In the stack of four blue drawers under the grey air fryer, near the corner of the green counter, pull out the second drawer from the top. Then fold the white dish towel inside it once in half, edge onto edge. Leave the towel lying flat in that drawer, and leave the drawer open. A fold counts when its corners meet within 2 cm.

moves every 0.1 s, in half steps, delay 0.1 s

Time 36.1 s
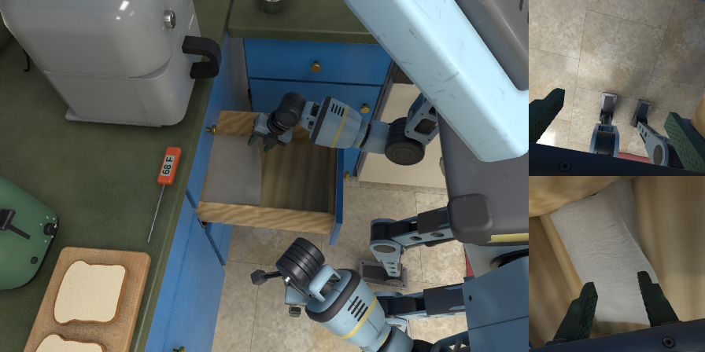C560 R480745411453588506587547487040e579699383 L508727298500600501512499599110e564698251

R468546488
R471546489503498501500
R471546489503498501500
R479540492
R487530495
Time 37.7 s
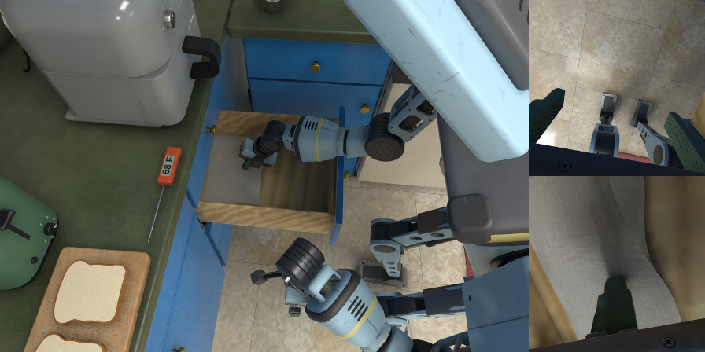C560 R469767406453588506587548490000e566696384 L508727298500600501512499599110e564698251

R500502476
R501500478e504502494
R501494482
R499478494
R498462505
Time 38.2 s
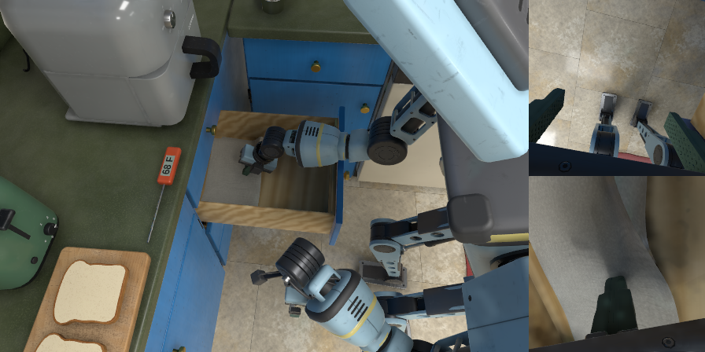C560 R470767400453588506588547490000e567696381 L508727298500600501512499599110e564698251

R500454520501500502500
R501452532502500504500
R501450537500500504500
R502452534500500504500
R501472522
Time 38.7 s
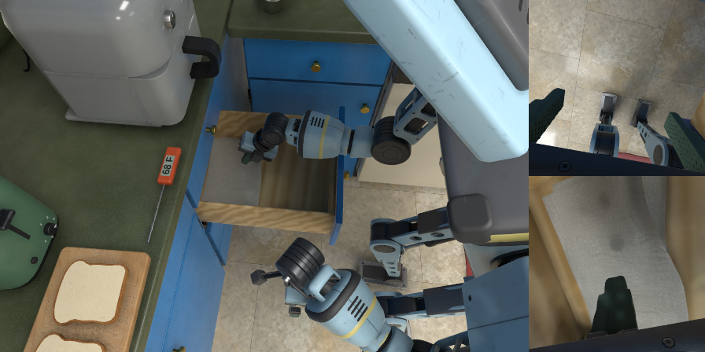C560 R470755406451587506586549490000e570697383 L508727298500600501512499599110e564698251

R501492506
hold
hold
R493516534509504496500
R487532569516510493500
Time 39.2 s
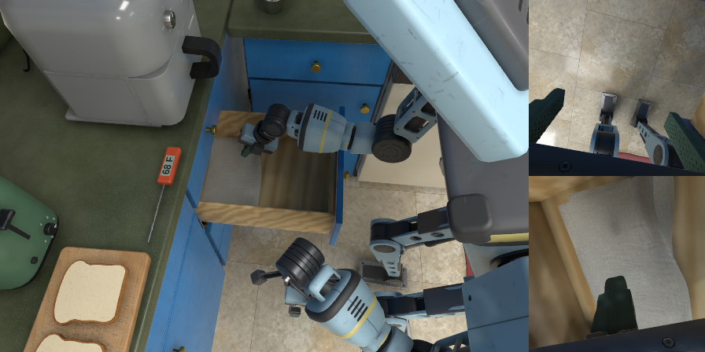C560 R470752409450587507586550490000e571697384 L508727298500600501512499599110e564698251

R486540578519510494500
R492544567515508495500
R504540544507506497500
R514534522503502497500
R525522507500500496500
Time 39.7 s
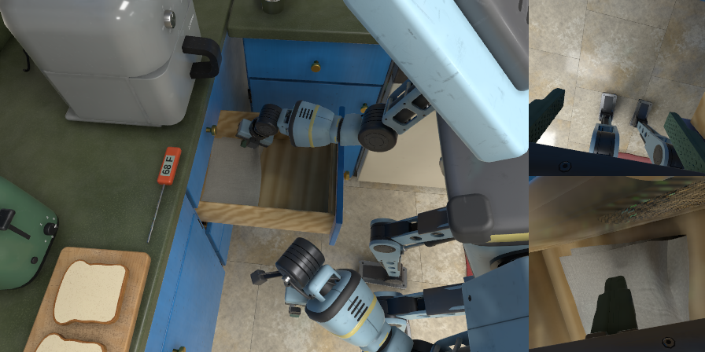C560 R468763426456587521588547490000e563694391 L508727298500600501512499599110e564698251

R533508501499500494500
R539502498499500492500
R538504497499500492500
R536504497499500494500
R534502498499500494500e528508503
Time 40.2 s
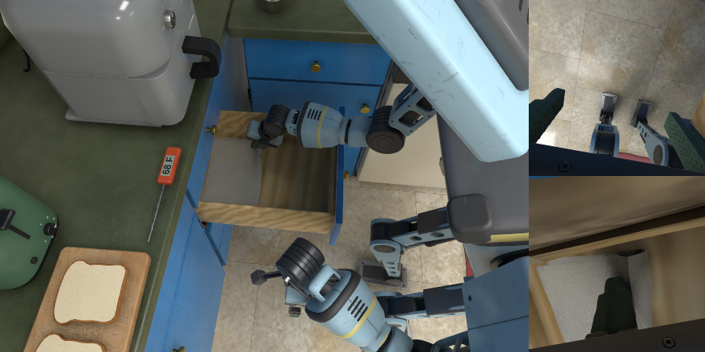C560 R477765426461590520591541490000e568696390 L508727298500600501512499599110e564698251

R534502498499500494500
R533504496499500494500
R533504494499500492500
R531504495499500492500
R531504497499500494500
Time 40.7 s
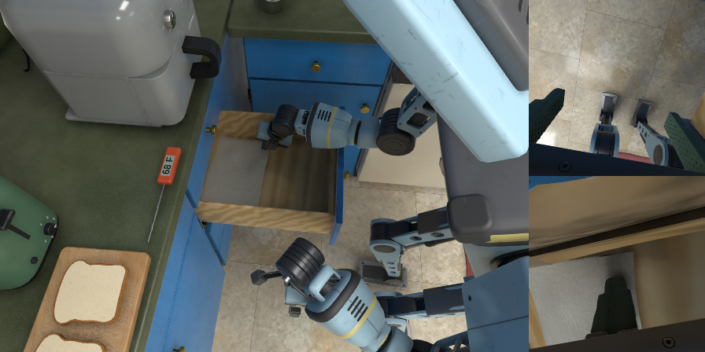C560 R487766425467592520593535489000e575698390 L508727298500600501512499599110e564698251

R531502497499500494500
R526492495
R517480495499500498500
R512466488498500496500
R506454480495498498500
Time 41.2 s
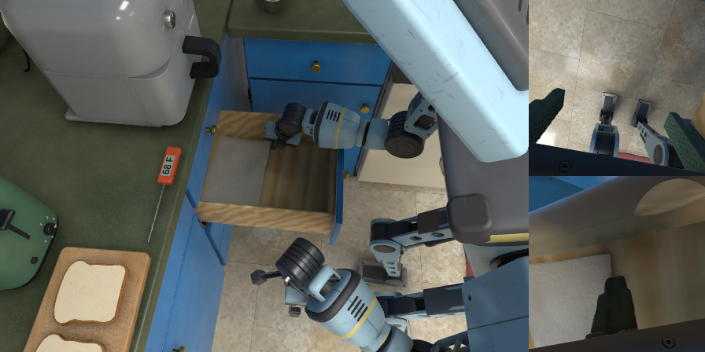C560 R493763424471594519594531489000e581699388 L508727298500600501512499599110e564698251

R501446462490496498500
R501440447485496496500
R500434439482496495500
R498440442483494496500
R497462464488496499500
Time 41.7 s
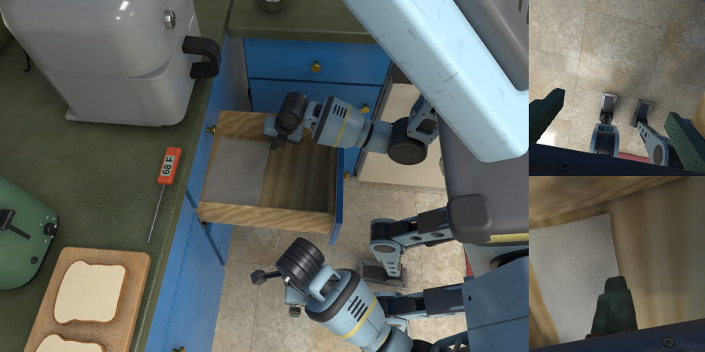C560 R494747411473596507596527489000e581699383 L508727298500600501512499599110e564698251

hold
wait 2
R500500500
hold
R505484502500500504540
R514452503499498512540e529504502
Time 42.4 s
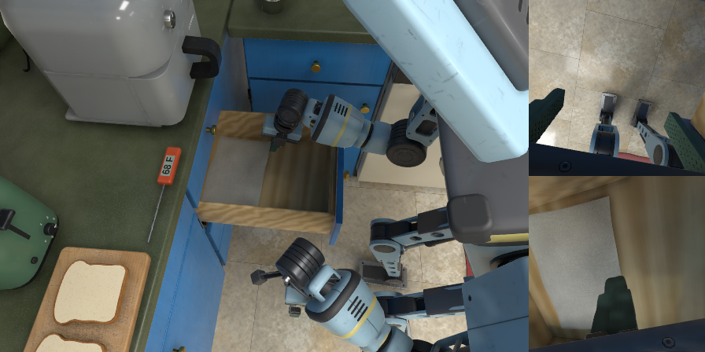C560 R494744408474596503596526489000e580699382 L508727298500600501512499599110e564698251

R523430503497498519540
R524424505496498521540
R524424505495498519540
R524426505495498519540
R519444503498498516528
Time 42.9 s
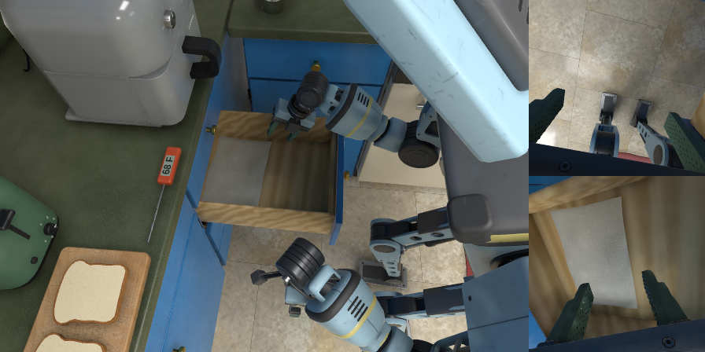C560 R499726410459591500591541490062e589700381 L508727298500600501512499599110e564698251

R509472500499498507500
hold
hold
hold
hold
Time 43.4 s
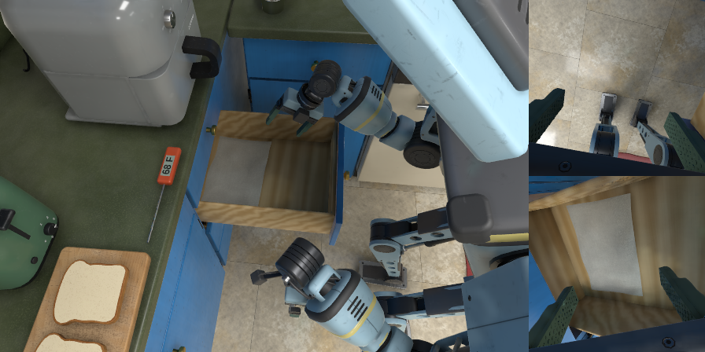C560 R501719410453588498588547490090e592700381 L508727298500600501512499599110e564698251

hold
hold
hold
hold
hold
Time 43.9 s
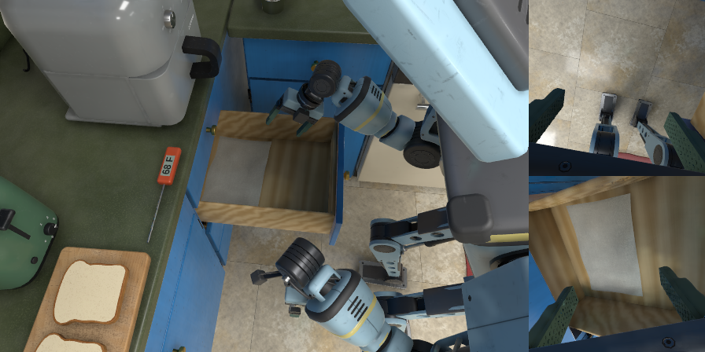C560 R501719410453588499588547490090e592700381 L508727298500600501512499599110e564698251

hold
hold
hold
hold
hold
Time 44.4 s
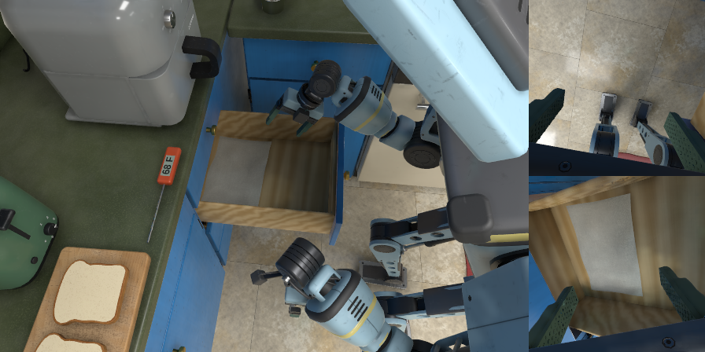C560 R501719410453588499588547490090e592700381 L508727298500600501512499599110e564698251

done
